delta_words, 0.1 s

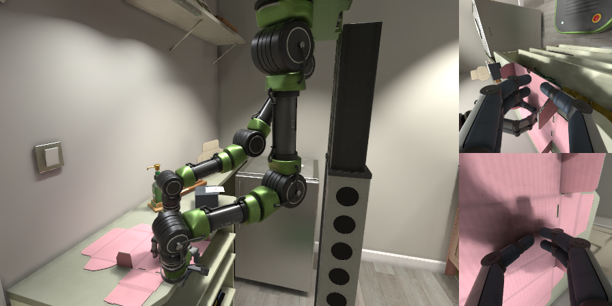R -231 519 762, -20 84 -51, -22 -54 -81, 8, tips 0 -10 143, 12 15 147, -12 15 147. L -119 495 669, 15 59 80, -28 80 -53, 14, tips 0 16 145, 12 -15 146, -12 -15 146. Base. Camera 540, 0 23 97, 100 0 0

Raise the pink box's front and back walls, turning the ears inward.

R right 1 down 5 near 1 tipaway 0 open 13t500487505i500500500m500500500 L left 4 up 1 away 1 tipaway 0 open 1t500500500i500500500m500500500 B500500500
